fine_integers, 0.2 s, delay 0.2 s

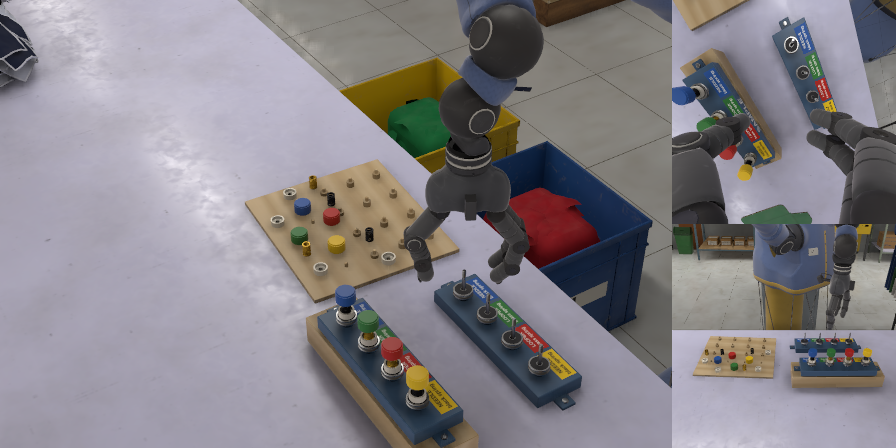R 696 -485 1093, 0 1 -100, -37 93 1, 76, tips 0 -57 177, 15 42 173, -15 42 172. Base. Camera 1848 -162 2124, -71 -32 -62, -38 92 -4
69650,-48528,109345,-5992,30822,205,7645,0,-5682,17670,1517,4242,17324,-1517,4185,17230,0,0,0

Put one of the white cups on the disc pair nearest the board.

67860,-53967,109312,-891,31401,157,4384,0,-3902,16389,1517,2517,16046,-1517,2439,16041,6,-5,-1
